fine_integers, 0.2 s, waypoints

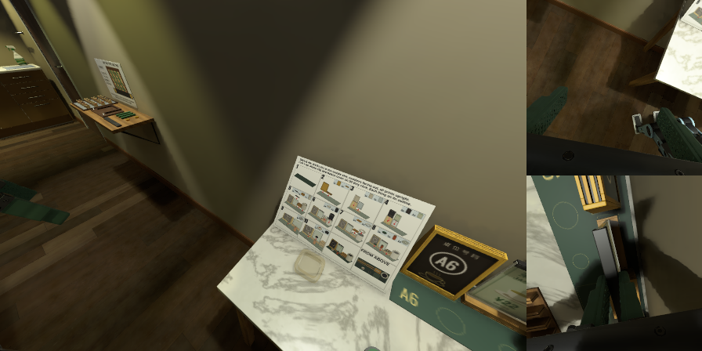R 425 -617 199, 0 -1 -100, 87 -49 0, 13. L 343 421 393, 39 -15 -91, -35 -94 0, 110. Base. Camera 165 10 633, 78 9 -62, 12 -99 0
42462,-61705,19940,27109,15777,-94,1291,34305,42096,39329,29463,-5229,6475,11000,0,0,0

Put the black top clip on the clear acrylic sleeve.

42462,-61705,19640,27109,15777,-94,2791,34312,42107,39302,29463,-5227,6468,11000,11,-2,-1
